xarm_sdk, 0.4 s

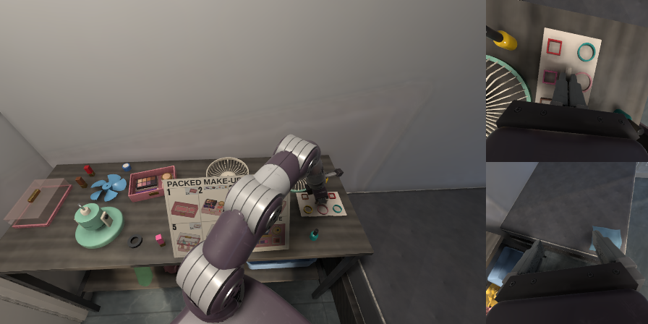R 212 -425 262, 71 -27 -65, -35 -94 0, 94. L 607 148 44, 28 -28 -92, -73 -69 -1, 7. Base. Head 42 46. Camera 3 53 805, 52 46 -72, 66 -75 0
right.set_servo_cartesian([212.0, -425.1, 261.9, 179.7, -49.8, -20.3])
right.set_gripper_position(850)
left.set_servo_cartesian([607.3, 148.0, 44.2, -179.1, -23.3, -47.0])
left.set_gripper_position(65)
base.move(0.0, 0.0, 0.0)
head.move(41.6, 46.0)

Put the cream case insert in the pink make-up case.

right.set_servo_cartesian([211.7, -425.2, 262.0, 179.7, -49.9, -20.3])
left.set_servo_cartesian([607.8, 148.3, 62.4, -179.1, -23.4, -47.0])
left.set_gripper_position(2)
